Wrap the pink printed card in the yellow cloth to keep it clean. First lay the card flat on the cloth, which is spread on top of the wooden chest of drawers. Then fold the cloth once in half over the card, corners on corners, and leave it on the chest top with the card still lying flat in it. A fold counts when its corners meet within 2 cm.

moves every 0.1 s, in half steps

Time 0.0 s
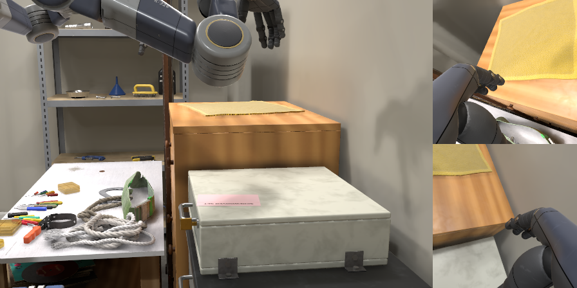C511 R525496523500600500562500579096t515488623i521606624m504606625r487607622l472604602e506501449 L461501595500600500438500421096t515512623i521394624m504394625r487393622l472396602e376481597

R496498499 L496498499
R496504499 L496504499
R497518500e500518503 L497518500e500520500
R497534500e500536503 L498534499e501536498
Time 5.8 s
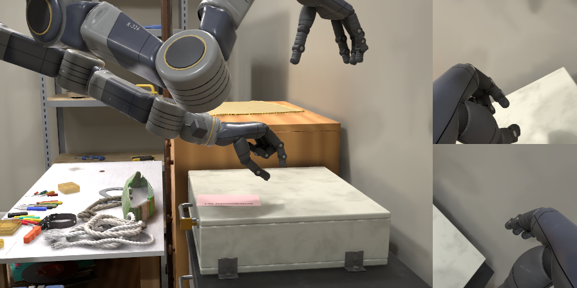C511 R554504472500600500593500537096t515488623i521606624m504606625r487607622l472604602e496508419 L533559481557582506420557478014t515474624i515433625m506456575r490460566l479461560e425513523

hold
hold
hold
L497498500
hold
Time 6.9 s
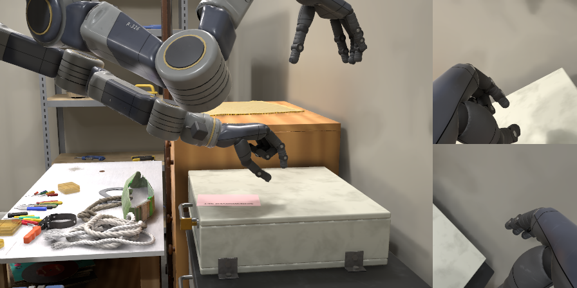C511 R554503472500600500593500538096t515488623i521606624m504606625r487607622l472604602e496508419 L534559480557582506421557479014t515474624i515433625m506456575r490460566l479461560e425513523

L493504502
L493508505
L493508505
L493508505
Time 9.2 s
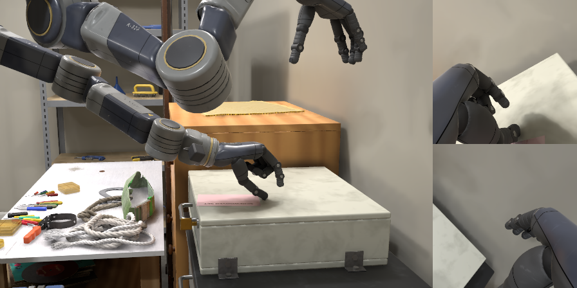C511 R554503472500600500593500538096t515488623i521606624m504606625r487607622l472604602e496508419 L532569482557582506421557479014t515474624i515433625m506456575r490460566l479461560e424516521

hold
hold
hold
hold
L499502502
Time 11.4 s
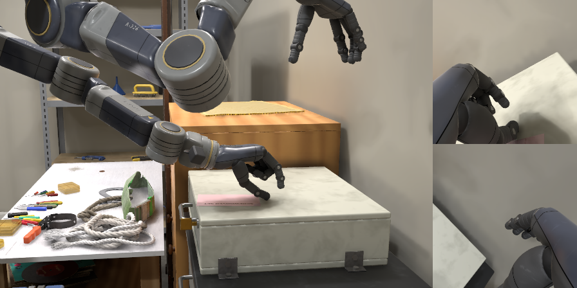C511 R553503472500600500593500538096t515488623i521606624m504606625r487607622l472604602e496508419 L532571483558581505421557478009t516469623i515433625m506456575r490460566l479461560e423517520

L472510508502500501500t497513502
L459508505503500500500t496516503
L449508502t496517503
L450508501501500498500t496518503
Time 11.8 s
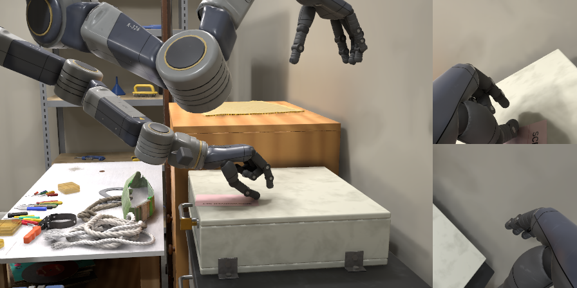C511 R554504472500600500593500538096t515488623i521606624m504606625r487607622l472604602e496508420 L526571484558581506422558478008t516468623i515433625m506456575r490460566l479461560e422519529

L460510498501500498500t496519502
L473510498t496520502
L486508499502500501500t496521502
L497498500t496521502
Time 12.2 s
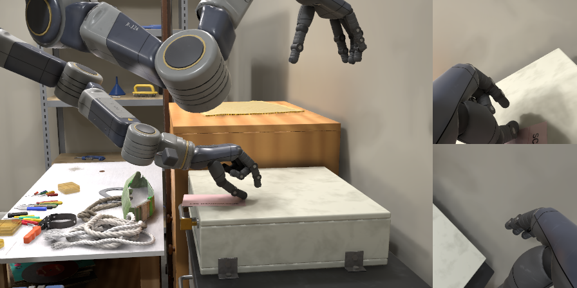C511 R553503472500600500593500538096t515488623i521606624m504606625r487607622l472604602e496508419 L521570483560580506422559478010t515469624i515433625m506456575r490460566l479461560e421521533

L503488500t496522501
L503484500
L500482500e507486501
L499486502t499507500
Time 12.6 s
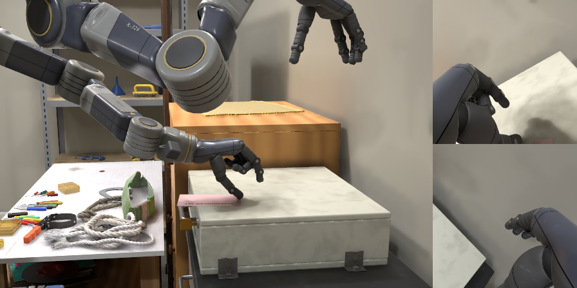C511 R554504472500600500593500537096t515488623i521606624m504606625r487607622l472604602e496508419 L522567483559581506422559479028t512488625i515433625m506456575r490460566l479461560e422519533

Lt501497500
Lt503487500
Lt503485499
hold
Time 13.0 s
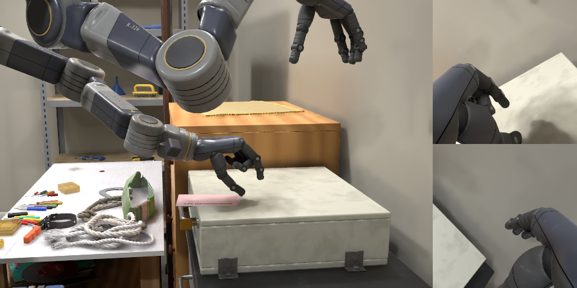C511 R554503472500600500593500538096t515488623i521606624m504606625r487607622l472604602e496508419 L522566484559580506422559479020t514479625i515433625m506456575r490460566l479461560e423518533

hold
L481494498503508497500
L462490500504518493500
L435492504505528488500
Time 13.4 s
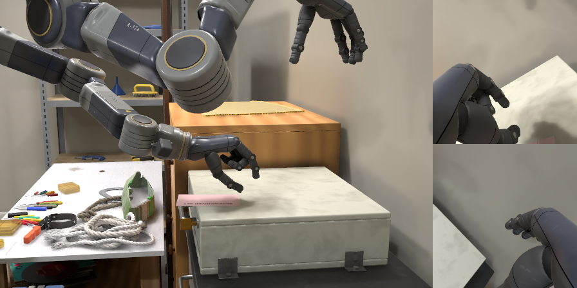C511 R554504472500600500593500538096t515488623i521606624m504606625r487607622l472604602e496508419 L519565483561579504422561485015t515474624i515433625m506456575r490460566l479461560e421519539

L412494503504536485500e466512591
L399498503504538485500e458510592
L396502500504540485500e453510586
L395506499501540486500e450508580
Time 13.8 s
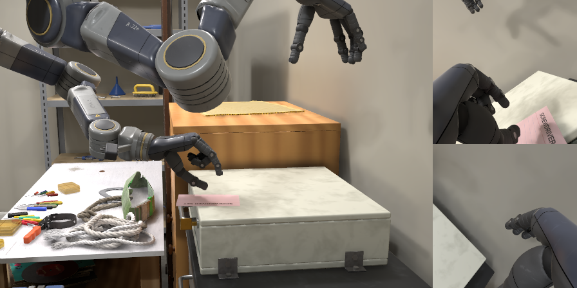C511 R553503472500600500593500538096t515488623i521606624m504606625r487607622l472604602e496508419 L498564483569572488429570508015t515474624i515433625m506456575r490460566l479461560e412522560

L398506502501538486500e448502573
L409510503499536486500e450504557
L426520502497530485500e458508538
L459538500496518486500
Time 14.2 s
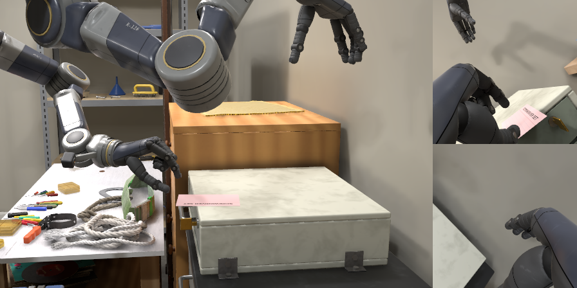C511 R554503472500600500593500538096t515488623i521606624m504606625r487607622l472604602e496508419 L479566483571563469442577525015t515474624i515433625m506456575r490460566l479461560e401523572

L490550500496508489500
L511542496496502492500
L524526493497500495500
L532512495
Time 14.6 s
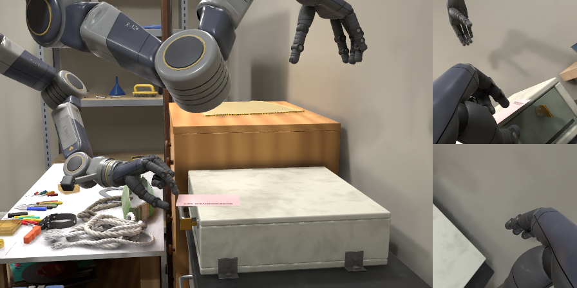C511 R554504472500600500593500538096t515488623i521606624m504606625r487607622l472604602e496508419 L481575482574558465448582524015t515474624i515433625m506456575r490460566l479461560e401528568

L535504495
L529500496
L521498497t500498500i500502500
Lt500497500i500503500
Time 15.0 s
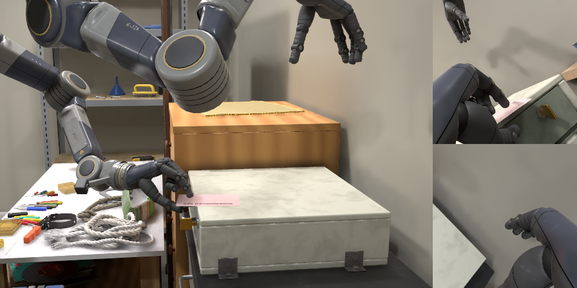C511 R554504472500600500593500538096t515488623i521606624m504606625r487607622l472604602e496508419 L487576481574557465448582524015t515474624i515433625m506456575r490460566l479461560e404528564

L500498500t500497500
Lt500496500i500503500
Lt500496500i500503500
Lt500496500i500503500
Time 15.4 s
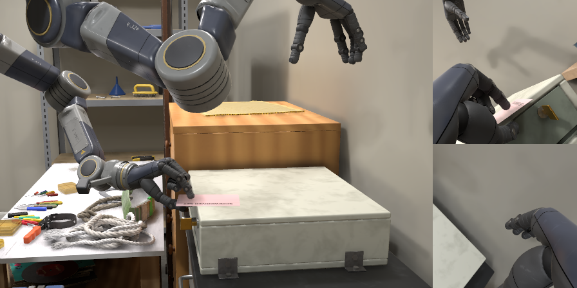C511 R554503472500600500593500538096t515488623i521606624m504606625r487607622l472604602e496508419 L488576481574557465448582524008t515470624i515437625m506456575r490460566l479461560e405528564

Lt500496500i500503500
Lt500496500i500503500
Lt500496500i500503500
Lt500496500i500504500
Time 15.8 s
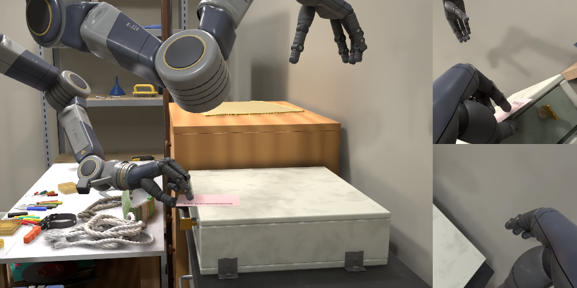C511 R554503472500600500593500538096t515488623i521606624m504606625r487607622l472604602e496508419 L488576481574557465448582524002t515465624i516440625m506456575r490460566l479461560e405528564

Lt500496500
Lt500496500i501504500
Lt500499500i500501500
Lt500496498i501506498m500500499l500500499
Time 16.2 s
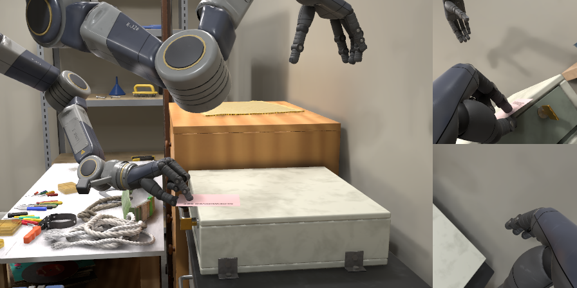C511 R554503472500600500593500538096t515488623i521606624m504606625r487607622l472604602e496508419 L488576481574557465448582524000t515462625i516442626m506456575r490460566l479461560e405528564

Lt501491496i502511496m500500497r500500497l500500497
Lt501487495i502514495l501500497
Li502513495m500500497r500500497
Lt501490497m500500497r500500497l501499498
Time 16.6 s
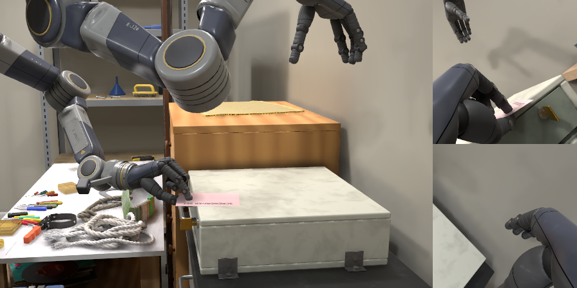C511 R554503472500600500593500538096t515488623i521606624m504606625r487607622l472604602e496508419 L488575481574557465448582524000t515459623i516444625m506456571r490460563l479461557e405528564

Lt501491497m500500497l501500498
Lm500500497r500500497l500500498
Lm500500497r500500497l500500498
hold
